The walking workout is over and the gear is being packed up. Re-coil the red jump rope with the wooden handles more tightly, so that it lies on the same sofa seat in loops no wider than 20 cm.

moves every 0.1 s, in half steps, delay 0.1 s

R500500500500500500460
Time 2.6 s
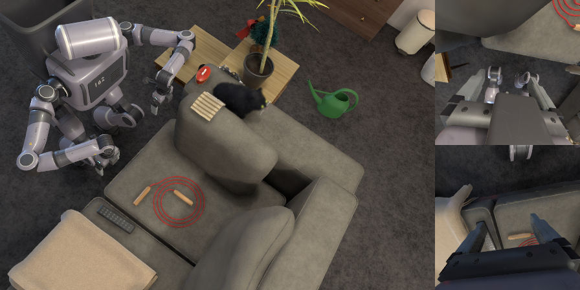C560 R460899418501600500556500583094e393855394 L512877491501600500445500417094e535832560

R506500496500508500460
R518500491500520500460
R534504486500536500500
R547506481500550500500
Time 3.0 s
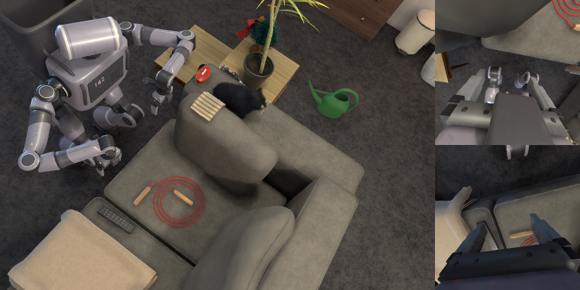C560 R463900416501600500564500577089e395855394 L512877491501600500445500417094e535832560

R554512478500558500469
R557516475498562499500
R557520475498562499500
R556524477498562499500
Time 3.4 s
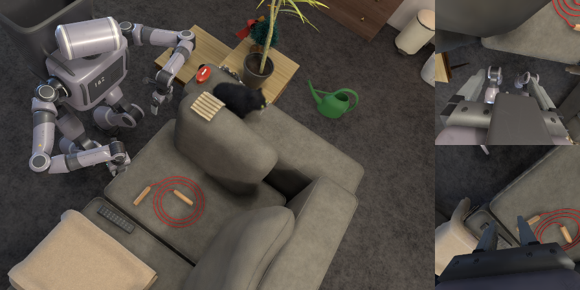C560 R474902411500600500590500544042e404857395 L512877491501600500445500417094e535832560

R556530477500560500500
R556534477500560500500e545510514
R556538474498560499500e544510515
R556540474498562499500e545512518
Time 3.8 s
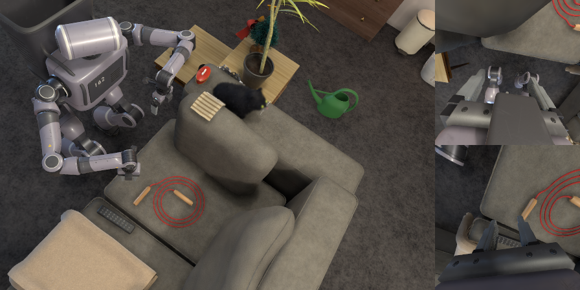C560 R486909406500600500600500500042e414860397 L512877491501600500445500417094e535832560

R556546477498562499500
R556550477498562499500
R548546480498552499500
R538540483499540497500
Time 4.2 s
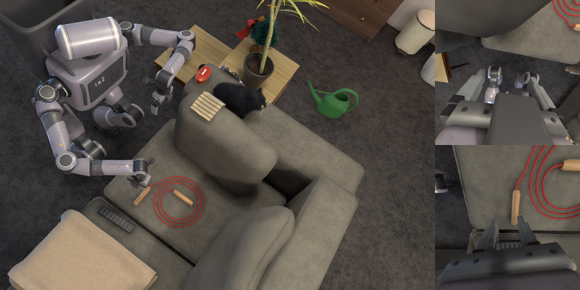C560 R497919401499600500590501457042e425863402 L512877491501600500445500417094e535832560

R525524490499524497500
R511510496
R503502499500502500500
hold
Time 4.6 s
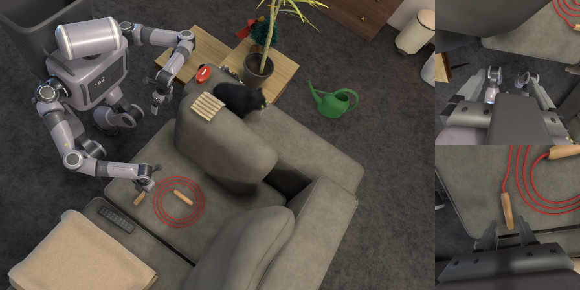C560 R501923399500600500583500444042e430866405 L512877491501600500445500417094e535832560

hold
R499502502
R503514504
R507530508
R511548514498500499500
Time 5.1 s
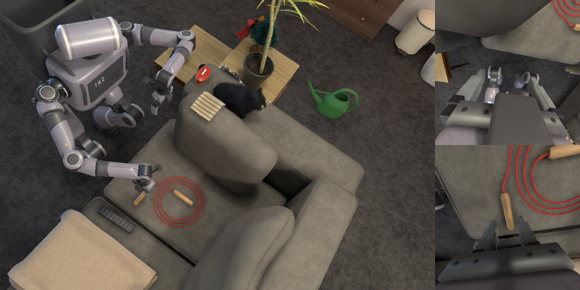C560 R501924399500600500583500444042e430866405 L512877491501600500445500417094e535832560

R510560516
R509566513
R507564508
R504552504
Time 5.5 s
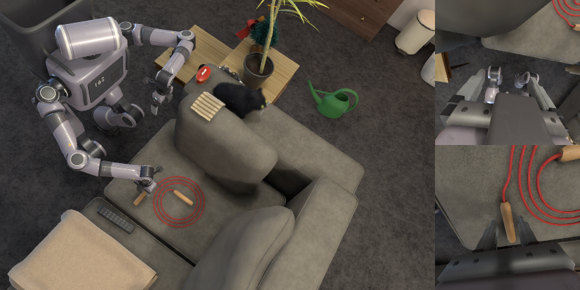C560 R504936402500600500583500444042e433872409 L512877491501600500445500417094e535832560

R501534503
R500516500
R500504500
hold
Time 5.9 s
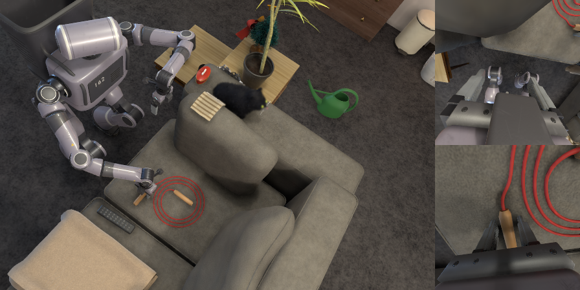C560 R504944403500600500583500444043e434875411 L512877491501600500445500417094e535832560

R500500500501502498460
R500500500501502498460e500494496
R500500500500500500460
hold
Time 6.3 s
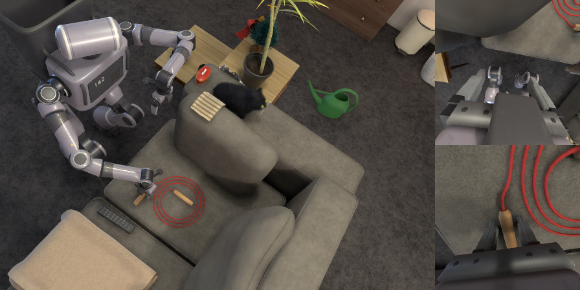C560 R504944403500600500582500443042e434875411 L512877491501600500445500417094e535832560

hold
R500500500500500500475
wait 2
R501480498
R503456499
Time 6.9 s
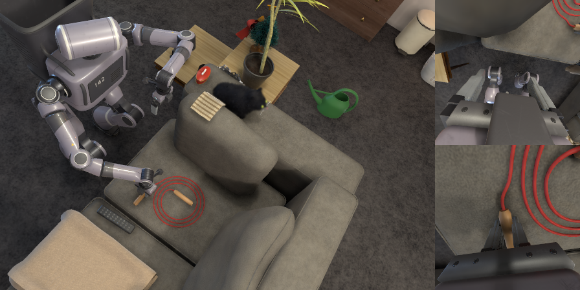C560 R504944403500600500583500444023e434874411 L512877491501600500445500417094e535832560

R503424499500500496500
R501404503498498495500
R501392503497498492500
R502394505496498491500e485454477
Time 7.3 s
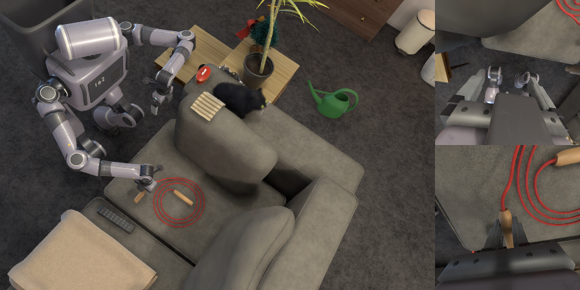C560 R504930403503600499583497444023e432869407 L512877491501600500445500417094e535832560

R500394504495498488500e480452477
R503394508493496483500
R504392509491494478500
R505394507488494474500
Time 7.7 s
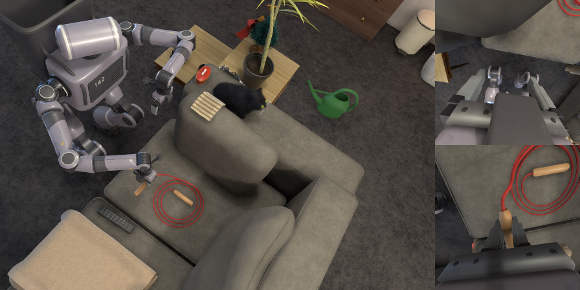C560 R505907404512599495583487446023e427860402 L512877491501600500445500417094e535832560

R504392509486494470500
R506392510484492470500e468466484
R505392512483492467500e473462486
R504388513482492464500
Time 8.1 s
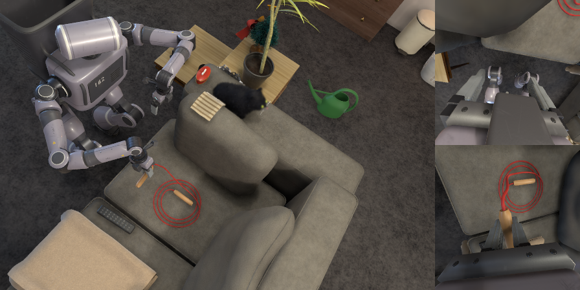C560 R506884406533593485581464453023e421853399 L512877491501600500445500417094e535832560

R503388513480492463500
R503386513479492462500
R501388516479492462500
R500386518477494461500e482472495
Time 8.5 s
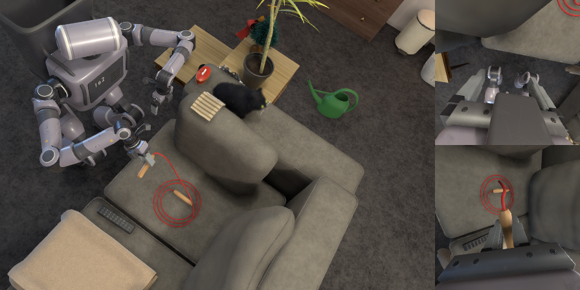C560 R506861409557578475570438465023e415847397 L512877491501600500445500417094e535833560

R500386518478494464500e484468496
R497384519478494464500e485464499
R495386520479494467500e492468503
R492384521479496467500
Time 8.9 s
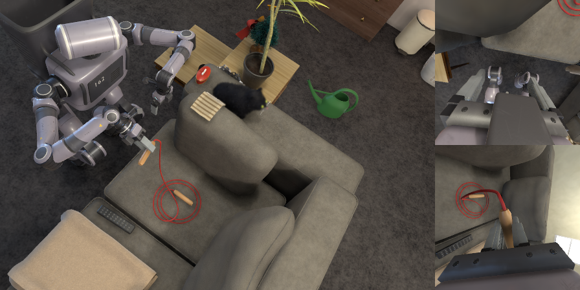C560 R506836413576556466552417480023e412840396 L512878491501600500445500417094e535832560

R491384522479496467500
R490384524479496467500
R488382523477498466500e502470505
R486382522477498466500e501466507
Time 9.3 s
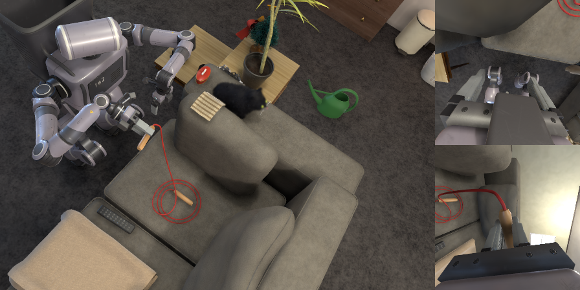C560 R504812417587531462531405495023e412834397 L512877491501600500445500417094e535833559

R486382522477498466500e501468507
R486384524475498465500e504472509
R484384523475500465500e507470513
R482382522477500466500e509470513
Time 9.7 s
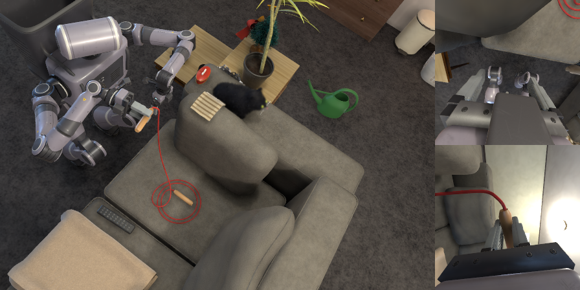C560 R501787422592501460507401513023e413827399 L512877491501600500445500417094e535832560

R485382521477500466500e511470514
R485384521479502467500e512470515
R483386520480502470500e513468518
R483384520480502470500e514468521
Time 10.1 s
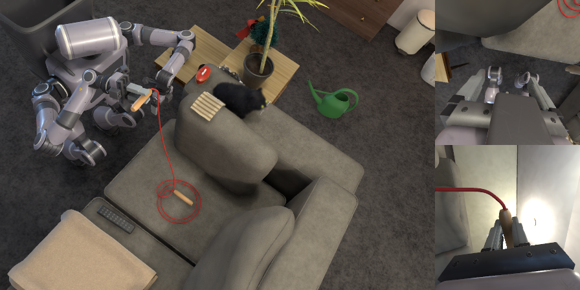C560 R497763426588473461484406529023e415821402 L512877491501600500445500417094e535832560

R484384519480502472500e515466523
R486386515484502474500e516464526
R487386513485502477500e517462529
R489390512486502479500e517460533
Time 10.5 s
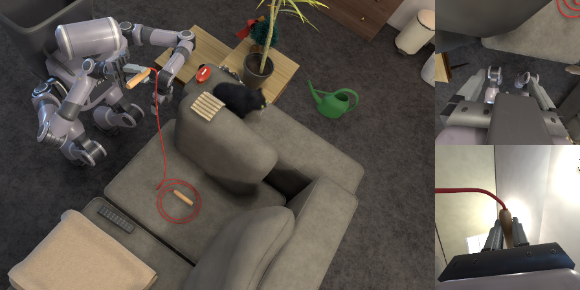C560 R494738430580451465467415542023e418813407 L512877491501600500445500417094e535832559

R493396510488502483500e515458537
R494406508492502485500e512460538
R496424504493502487500
R496444503495502493500
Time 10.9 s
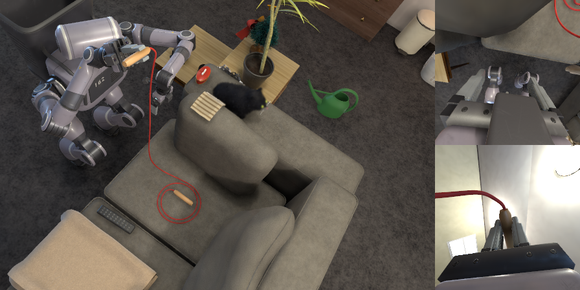C560 R492717432573439468458424549023e422805414 L512877491501600500445500417094e535832559

R498472499
R498490499499500497500
hold
hold
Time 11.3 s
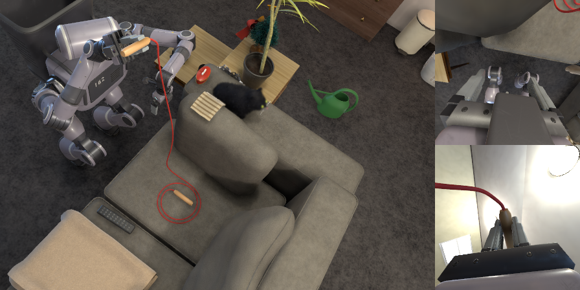C560 R491709432570436469455427552023e423801418 L512877491501600500445500417094e535832559

hold
R500500500499502502500
R495500497496506507500
R487500498491512513500
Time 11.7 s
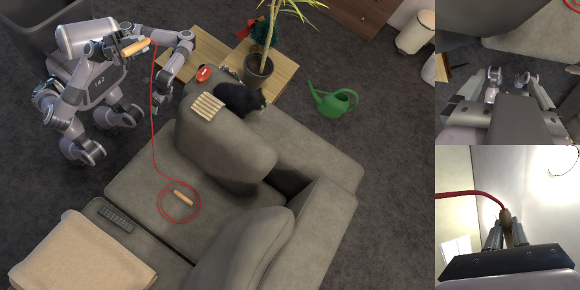C560 R492709432570436469456427552023e423801418 L512877491501600500445500417094e535832560

R475502496484516519500
R466506496478520525500
R455514495477524529500
R450522502476524530500
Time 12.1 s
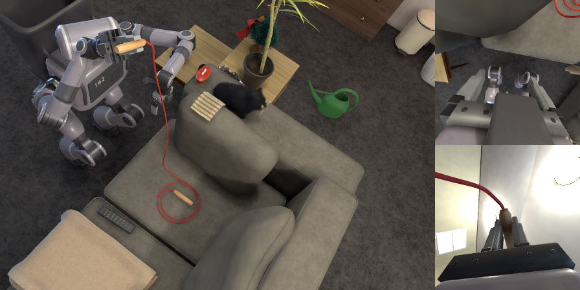C560 R487710432575442468472428563023e417799417 L512877491501600500445500417094e535832560

R445532503475522532500e438490489
R443540502474520534500e437494488
R443550502474520534500e440502485
R448558501474518534500e446508484
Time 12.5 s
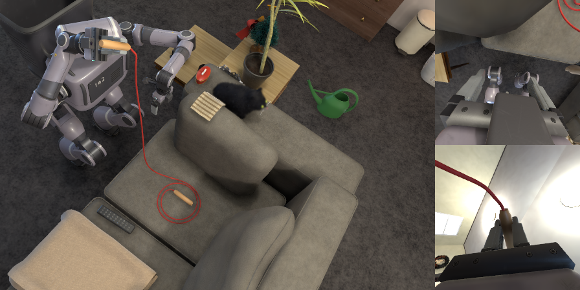C560 R476716433581454465499438578023e405797415 L512877491501600500445500417094e535832560

R453566496477516533500
R457572492477514533500
R467582486477512533500
R476586481478510534500
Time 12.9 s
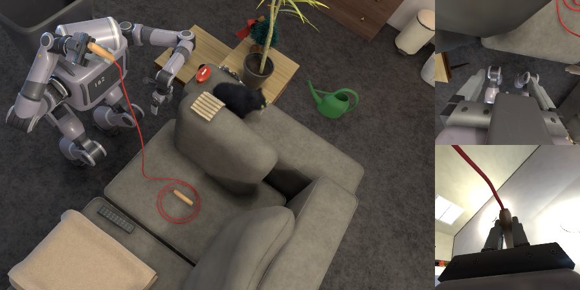C560 R465730433586467462522455587023e394800411 L512877491501600500445500417094e535832560

R488590476478508534500e461536476
R496594473478506534500e463538477
R506598470478504534500e469540478
R518598469480504535500e479538480
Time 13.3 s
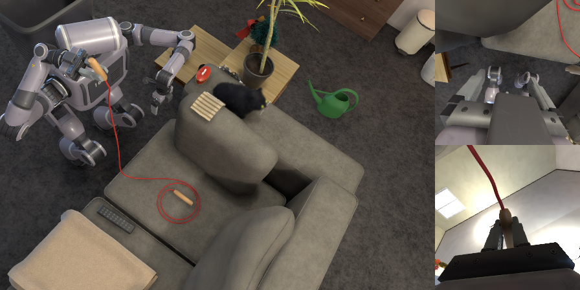C560 R462749428590482460536477591023e386808406 L512877491501600500445500417094e535832560

R531596469480502535500e488534483
R543592468480502535500e495530484
R557590466480500535500
R568586467481498533500
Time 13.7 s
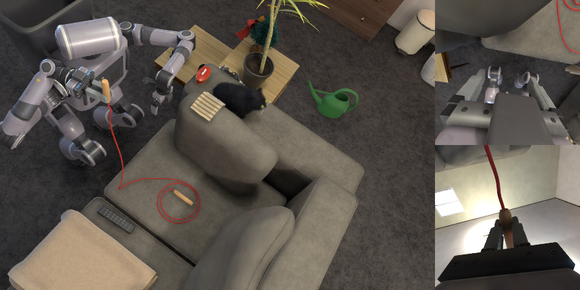C560 R468769422591499459541500591023e382815402 L512877491501600500445500417094e535832560

R580582471483496534500
R586576472483496534500
R593572475482494536500
R594568478485494535500e560488506
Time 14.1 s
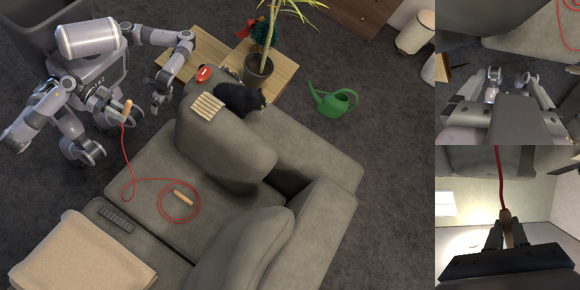C560 R484786415590517460536522591023e389818400 L512877491501600500445500417094e535832560

R594564483485494535500e563486509
R592562486486492533500e568488512
R584562489486490533500e567492514
R577562494486488533500e563494516
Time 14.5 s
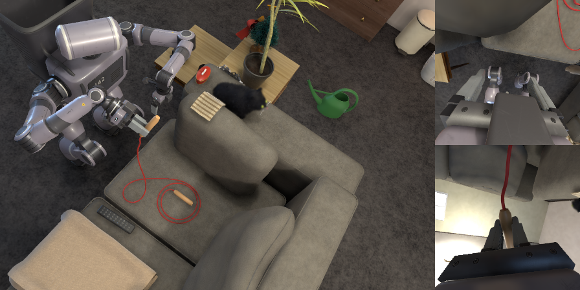C560 R504800410585536462523539589023e403816402 L512877491501600500445500417094e535832559

R563562500486486533500
R549562505488486532500
R532558507490488529500
R521556511489488526500
